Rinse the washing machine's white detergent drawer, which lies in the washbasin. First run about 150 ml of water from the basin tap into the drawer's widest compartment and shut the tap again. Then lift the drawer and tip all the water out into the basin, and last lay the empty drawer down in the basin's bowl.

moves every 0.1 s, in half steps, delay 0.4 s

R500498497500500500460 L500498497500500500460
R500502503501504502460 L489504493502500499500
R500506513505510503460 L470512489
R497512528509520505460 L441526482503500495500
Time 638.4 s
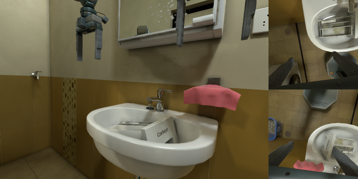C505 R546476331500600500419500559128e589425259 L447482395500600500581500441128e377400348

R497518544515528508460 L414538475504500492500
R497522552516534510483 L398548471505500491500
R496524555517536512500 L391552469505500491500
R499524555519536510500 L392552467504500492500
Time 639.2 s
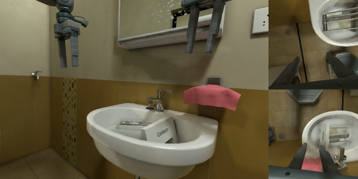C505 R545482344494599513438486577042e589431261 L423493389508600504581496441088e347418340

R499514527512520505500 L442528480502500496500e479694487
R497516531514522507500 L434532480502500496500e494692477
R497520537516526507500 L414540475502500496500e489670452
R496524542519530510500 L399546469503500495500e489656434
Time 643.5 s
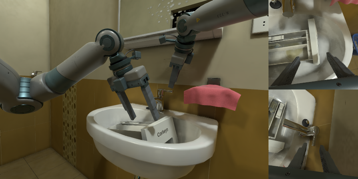C505 R547505403502577564547443568042e574457279 L511535358543588521576478439088e410518352

L517526514
L527548520497502500500
L532562517
L533564514
L530558511
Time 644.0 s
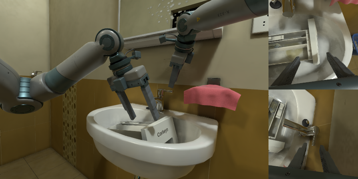C505 R547505402502577564547443568042e574457279 L512536358543588520576477439088e410519352

L526550510
L521542506
L517534504
L513524503
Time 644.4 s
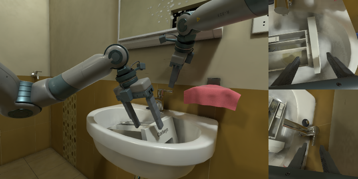C505 R547505402502577564547443568042e574457279 L518548362543588519575477438088e412523349

L508512501
hold
hold
L499498498500500500460
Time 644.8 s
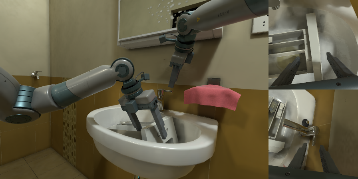C505 R547505402502577564547443568042e574457279 L521554363543588519575477438088e413525347

L499498498500500500460
L499498498500500500460
L500498497500500500460
L500498497500500500490
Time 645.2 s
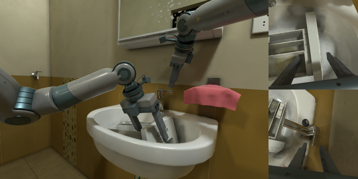C505 R547505402502577564547443568042e574457279 L522556364543588519575477438088e413525346

L500498497500500500490
L500494497500500500490
L501478492
L503460485
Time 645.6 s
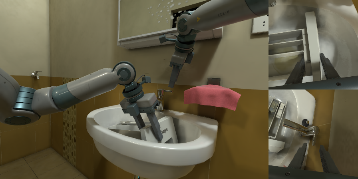C505 R548505402502577564547443568042e574457279 L522556364543588519575476438045e413525346

L505442481
L503440479
L503458485
L501476492
hold
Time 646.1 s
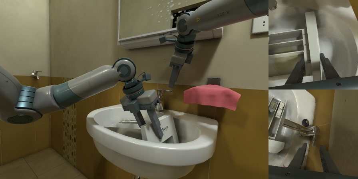C505 R547505403502577564547443568042e574457279 L522551362543588518575476439045e415524348

hold
hold
L497486497497506503500
L493474495492512506500
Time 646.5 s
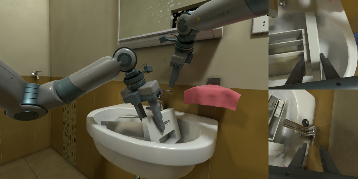C505 R547505402502577564547443568042e574457279 L522546360543588518575476438045e417522349

L489454496486520509500
L485440494481528511500
L481434490479534509500
L477432485480538507500
L472436479481538503500e493448532
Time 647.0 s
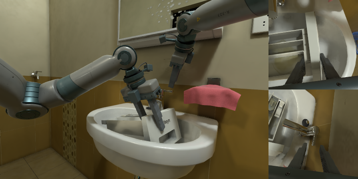C505 R547505402502577564547443568042e574457279 L521542360541590511572475435045e418519351

L469440472485540497500e474446532
L463452465488540492500e461462522
L458464459493542488500
L457476458497542484500
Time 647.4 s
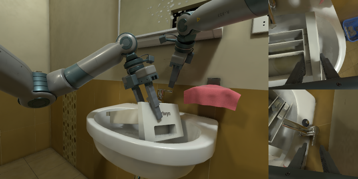C505 R547505402502577564547443568042e574457279 L518531358537592490557468424045e419510357

L454484460502540483500
L452492464504540483500
L450496471506542485500
L452496480505542488500
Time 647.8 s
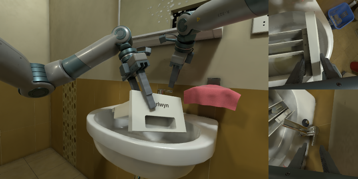C505 R547505402502577564547443568042e575457279 L512525352538589476537461416045e411506359

R500498497 L453496487505544491500
R499506506 L455494499505544493500
R500516516 L458492506505544493500e482476510
R500530528 L463492515503544495500e486464517
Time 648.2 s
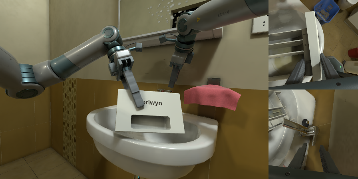C505 R547505402502577564547443568042e575457279 L503524347539586467510461409045e402507358

R501538538502502499500 L467490520502544496500e491450523
R501540538 L474492525503544497500e504450523
R500536534 L480492527503542497500e512448524
R502530527 L489494527505542496500e519446523
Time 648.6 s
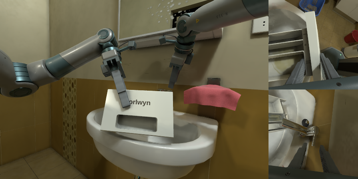C505 R547507404502577563547443568042e572458281 L495524347533585459483463409045e398503360

R502526522 L493494526503542495500e522444523
R500520516 L498496523503536495500e524452519
R500516510 L501496517502528496500e524466514
L500496510503516497500e516482507
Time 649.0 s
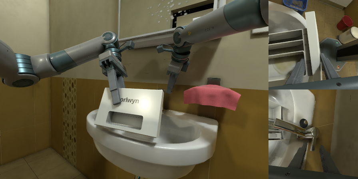C505 R548514412503577564547443567042e564462286 L491523351522585452458464417045e399494364

Le511492504
hold
R499496496501500502460
R500496497501500502460 L500496497499500498500
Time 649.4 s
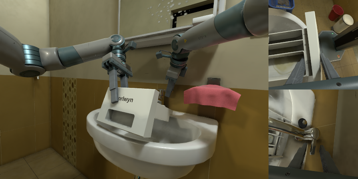C505 R548518415503577564547443567042e561464288 L490523356513585449440466428045e403487367

R500498497500500500476
hold
hold
hold
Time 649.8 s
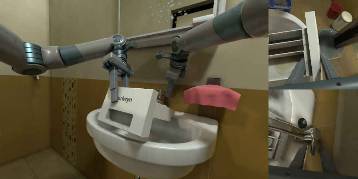C505 R548518415503577564547443567017e561465288 L490523356512585450439466428045e403487367

R499496493499512498500
R495496488499528498500
R492496484499540498500
R490496482499542498500
R489496483500542500500
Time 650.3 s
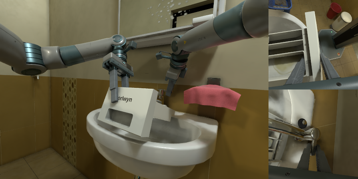C505 R548518415504577564549443566017e561465288 L490523356512585449439466429045e403487367

R487496485500542500500
R487496485500542500500
R486496486499542498500
R484496487499542498500
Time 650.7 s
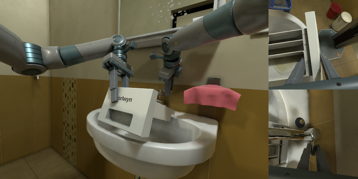C505 R546518413520577561564442551017e557462289 L490523356512585449439466429045e403487367

R484496487499540498500
R487496490500528500500
hold
hold
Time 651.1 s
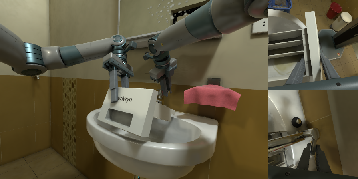C505 R544518411536577554575442533017e548461294 L490523356512585449439466429045e403487367

L502496496
hold
hold
hold
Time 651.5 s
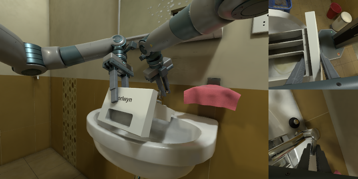C505 R543518410542577549578442523017e542461296 L490523356512585449439466429045e403487367

hold
hold
hold
hold
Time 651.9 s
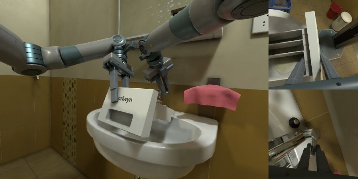C505 R543518410542577549578442523017e542461296 L490523356512585449439466429045e403487367

hold
hold
hold
hold
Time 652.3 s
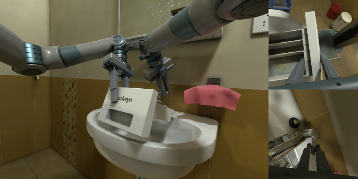C505 R543518410542577549578442523017e542461296 L490523356512585449439466429045e403487367

hold
hold
hold
hold
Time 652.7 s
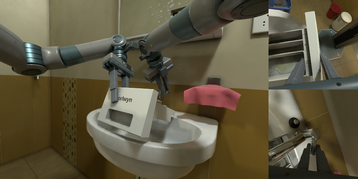C505 R543518410542577549578442523017e542461296 L490523356512585449439466429045e403487367

hold
hold
hold
hold
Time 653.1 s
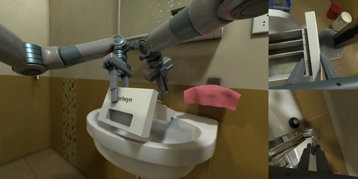C505 R543518410542577549578442523017e542461296 L490523356512585449439466429045e403487367

hold
hold
hold
hold
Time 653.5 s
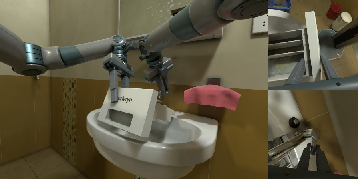C505 R543518410542577549578442523017e542461296 L490523356512585449439466429045e403487367

hold
hold
hold
hold
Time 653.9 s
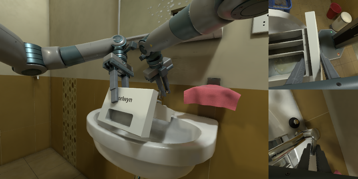C505 R543518410542577549578442523017e542461296 L490523356512585449439466429045e403487367

hold
hold
hold
hold
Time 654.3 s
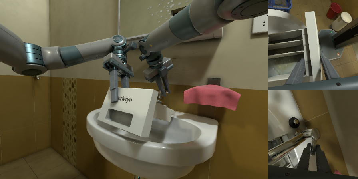C505 R543518410542577549578442523017e542461296 L490523356512585449439466429045e403487367

hold
hold
hold
hold
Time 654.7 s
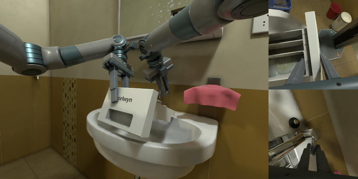C505 R543518410542577549578442523017e542461296 L490523356512585449439466429045e403487367

hold
hold
hold
hold
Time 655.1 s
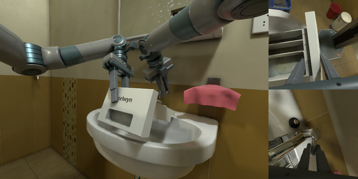C505 R543518410542577549578442523017e542461296 L490523356512585449439466429045e403487367

hold
hold
hold
hold
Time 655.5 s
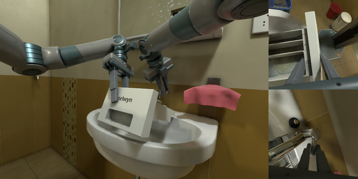C505 R543518410542577549578442523017e542461296 L490523356512585449439465429045e403487367

hold
hold
R497496497500496500500
R500496500500482500500
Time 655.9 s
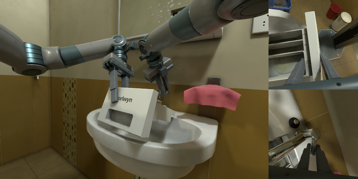C505 R543518410542577549578442523017e542461296 L490523356512585449439465429045e403487367

R505496503500468500500
R508496506500458500500
R509496508500456500500
R509496511500454500500
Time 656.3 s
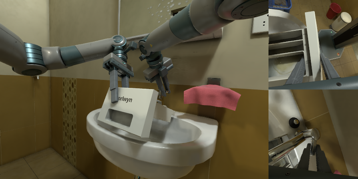C505 R543518410541577550578442525017e543461295 L490523356512585449439465429045e403487367

R509496511498454501500
R507496512501456502500
R506496513501456502500
R506496513501456502500
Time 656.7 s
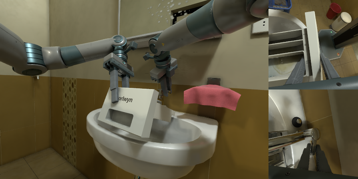C505 R546518412527577558568442545017e554462291 L490523356512585449439465429045e403487367

R504496515501458502500
R502496509503472500500
hold
R501496504503492497500
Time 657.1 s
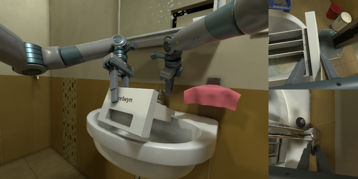C505 R547518414509577563553443563017e560463288 L490523356512585449439465429045e403487367

hold
hold
R500496503
hold
